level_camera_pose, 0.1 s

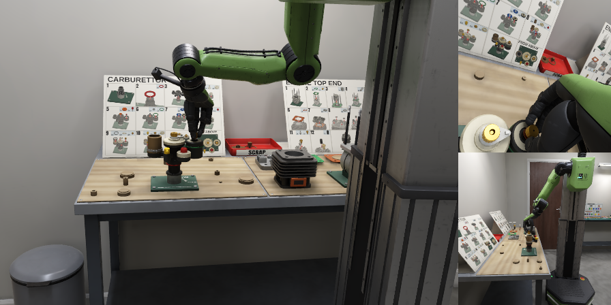R -86 265 1124, -3 100 -3, 33 4 94, 13, tips 11 32 124, 24 61 124, 6 58 124, -10 41 59. Base. Camera 414, 1 27 96, 100 -4 0
R479566531497600497533504594013t500500500i500500500m500500500r500500500 B500500500

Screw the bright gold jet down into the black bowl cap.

R478566531499600495507505600016t501499500i500501500m500501500
